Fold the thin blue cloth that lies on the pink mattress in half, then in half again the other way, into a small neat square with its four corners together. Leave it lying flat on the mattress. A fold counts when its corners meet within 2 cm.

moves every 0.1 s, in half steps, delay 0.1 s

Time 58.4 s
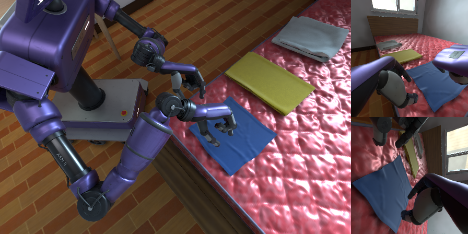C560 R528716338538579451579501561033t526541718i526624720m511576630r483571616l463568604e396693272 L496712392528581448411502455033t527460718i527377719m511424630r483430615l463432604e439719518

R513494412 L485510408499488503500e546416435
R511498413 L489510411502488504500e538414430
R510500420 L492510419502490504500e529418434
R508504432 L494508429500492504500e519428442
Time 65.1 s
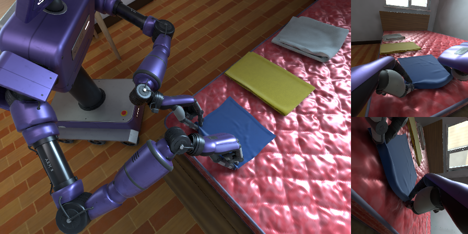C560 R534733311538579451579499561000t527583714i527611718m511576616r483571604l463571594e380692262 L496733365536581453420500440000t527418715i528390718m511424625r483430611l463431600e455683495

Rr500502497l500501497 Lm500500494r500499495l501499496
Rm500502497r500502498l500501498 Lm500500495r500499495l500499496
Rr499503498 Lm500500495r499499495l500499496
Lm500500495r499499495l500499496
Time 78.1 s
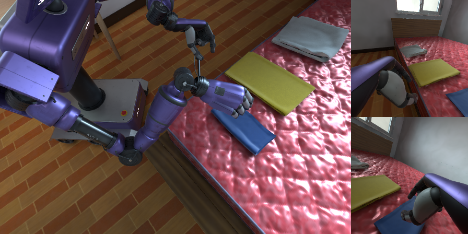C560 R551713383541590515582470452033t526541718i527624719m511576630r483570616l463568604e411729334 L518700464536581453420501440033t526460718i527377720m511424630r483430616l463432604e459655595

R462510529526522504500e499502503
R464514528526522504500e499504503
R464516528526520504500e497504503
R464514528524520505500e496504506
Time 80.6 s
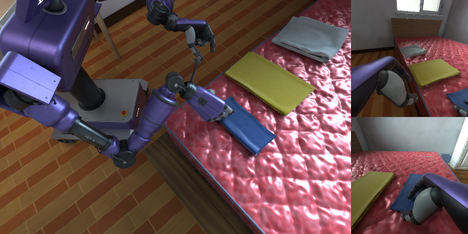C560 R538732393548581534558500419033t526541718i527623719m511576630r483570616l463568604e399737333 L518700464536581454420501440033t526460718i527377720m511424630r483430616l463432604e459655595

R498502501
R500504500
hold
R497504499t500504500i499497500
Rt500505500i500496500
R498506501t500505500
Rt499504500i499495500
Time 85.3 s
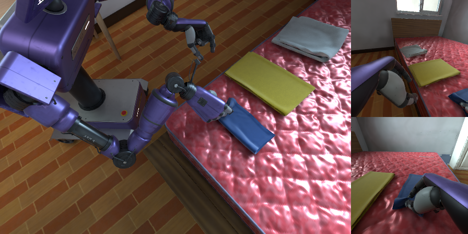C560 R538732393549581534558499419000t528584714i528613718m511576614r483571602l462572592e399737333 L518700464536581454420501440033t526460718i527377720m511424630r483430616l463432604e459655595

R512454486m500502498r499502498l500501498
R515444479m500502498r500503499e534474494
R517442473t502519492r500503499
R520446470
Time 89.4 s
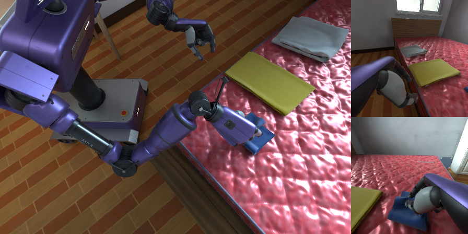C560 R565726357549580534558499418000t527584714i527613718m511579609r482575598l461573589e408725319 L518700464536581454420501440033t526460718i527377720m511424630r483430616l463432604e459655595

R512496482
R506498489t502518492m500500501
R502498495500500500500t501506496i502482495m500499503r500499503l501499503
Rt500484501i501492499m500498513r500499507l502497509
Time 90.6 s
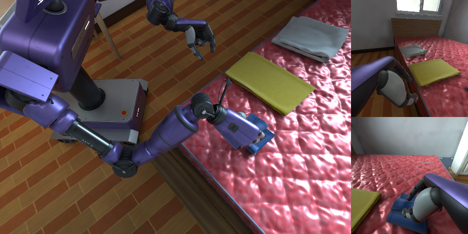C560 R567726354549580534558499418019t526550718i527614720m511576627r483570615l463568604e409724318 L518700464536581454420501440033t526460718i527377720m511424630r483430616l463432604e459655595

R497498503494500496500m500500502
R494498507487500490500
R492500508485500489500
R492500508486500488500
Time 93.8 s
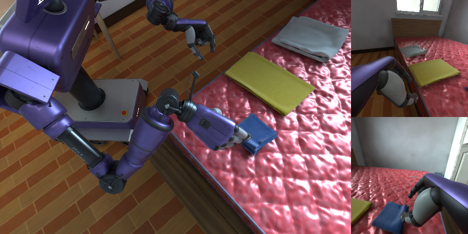C560 R543698341559578521556479420043t526533718i526630720m511576630r483570616l463568605e398722300 L518700464536581454420501440033t526460718i527377720m511424630r483430616l463432604e459655595

R563516463
R567520459e513490501
R565532458e509494501
R560544457e502504506
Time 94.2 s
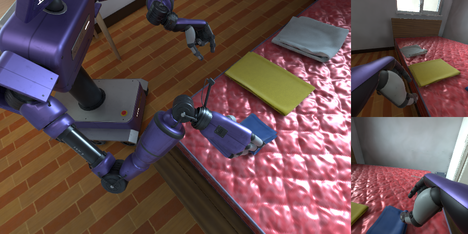C560 R557703333556580521558480421043t526533718i526630720m511576630r483570616l463568605e402718300 L518700464536581454420501439033t526460718i527377720m511424630r483430616l463432604e459655595

R552558463e494514511
R544564471e491518515
R530556479e489520515
R516546487e489520515
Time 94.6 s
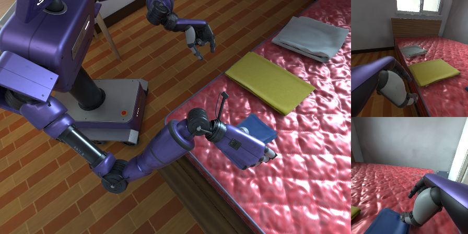C560 R568715326556580522558481421043t526533718i526630720m511576630r483570616l463568605e403718300 L518700464536581454420501439033t526460718i527377720m511424630r483430616l463432604e459655595

R503532492e486520512
R493524494e484516509
R489518494
R488516492
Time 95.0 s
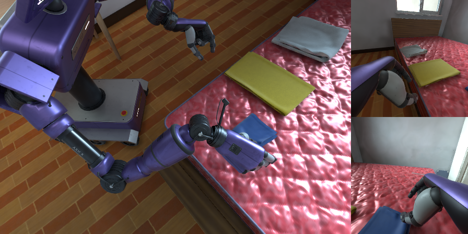C560 R569723324558579521557479421043t526533718i526630720m511576630r483570616l463568605e399721301 L518700464536581454420501440033t526460718i527377720m511424630r483430616l463432604e459655595

R491512493
R491510495
R494504496
hold
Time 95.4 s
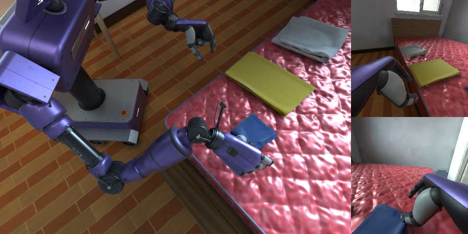C560 R567725323558578521557479420043t526533718i526630720m511576630r483570616l463568605e396722300 L518700464536581454420501440033t526460718i527377720m511424630r483430616l463432604e459655595

hold
hold
R497500497
R493502494
R491502493
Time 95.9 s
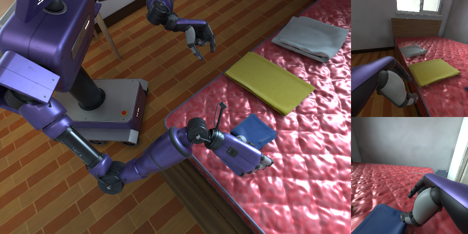C560 R567726322558579521557479420043t526533718i526630720m511576630r483570616l463568605e396723300 L518700464536581454420501440033t526460718i527377720m511424630r483430616l463432604e459655595

R491502495
R492500497
hold
hold
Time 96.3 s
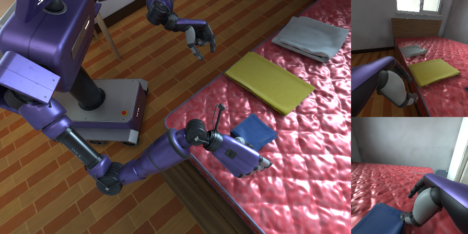C560 R566727321558578521557479420043t526533718i526630720m511576630r483570616l463568605e394723299 L518700464536581454420501440033t526460718i527377720m511424630r483430616l463432604e459655595

hold
R497486499
R495472498
R492446501
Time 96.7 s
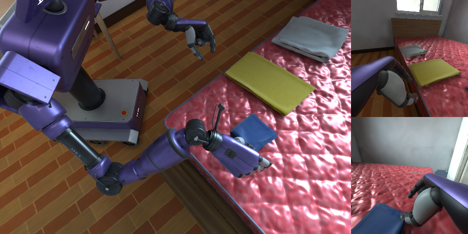C560 R565725321558578521557479420043t526533718i526630720m511576630r483570616l463568605e394723299 L518700464536581454420501440033t526460718i527377720m511424630r483430616l463432604e459655595

R486428508e524480494
R471418519e523480493
R457420527e516486498
R444430537e509494501
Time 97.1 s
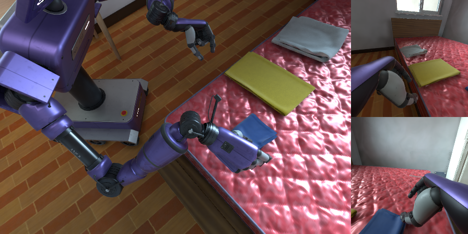C560 R560710323559578520556479420043t526533718i526630720m511576630r483570616l463568605e397720297 L518700464536581454420501440033t526460718i527377720m511424630r483430616l463432604e459655595

R435438542e503498501
R427452548e499504503
R427462548e498506505
R441476540e500504504
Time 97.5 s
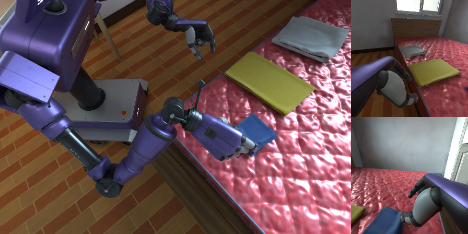C560 R545698333560577520555478420043t526533718i526630720m511576630r483570616l463568605e396720296 L518700464536581454420501440033t526460718i527377720m511424630r483430616l463432604e459655595

R461484527
R482492514
R493496505
hold
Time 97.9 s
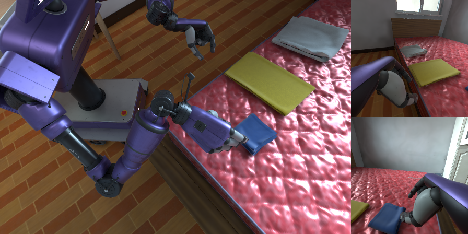C560 R538695337559578520556478420043t526533718i526630720m511576630r483570616l463568605e395721297 L518700464536581454420501440033t526460718i527377720m511424630r483430616l463432604e459655595

hold
hold
hold
hold
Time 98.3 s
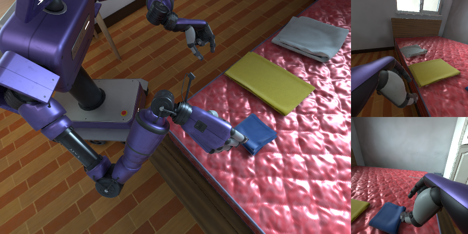C560 R538695337558579521557479420043t526533718i526630720m511576630r483570616l463568605e395720296 L518700464536581454420501440033t526460718i527377720m511424630r483430616l463432604e459655595

hold
hold
hold
hold
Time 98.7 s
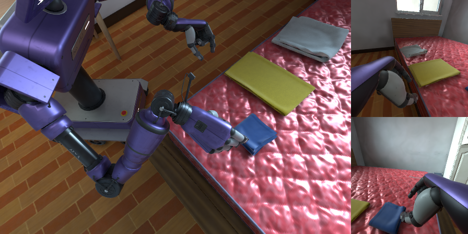C560 R538695337558579521557479420043t526533718i526630720m511576630r483570616l463568605e395720296 L518700464536581454420501440033t526460718i527377720m511424630r483430616l463432604e459655595

hold
hold
hold
hold
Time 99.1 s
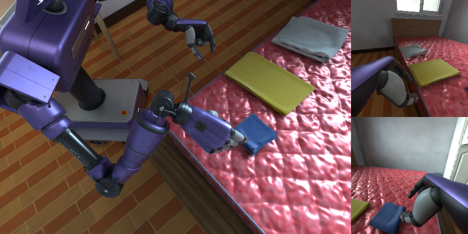C560 R538695337558579521557479420043t526533718i526630720m511576630r483570616l463568605e395720296 L518700464536581454420501440033t526460718i527377720m511424630r483430616l463432604e459655595

done
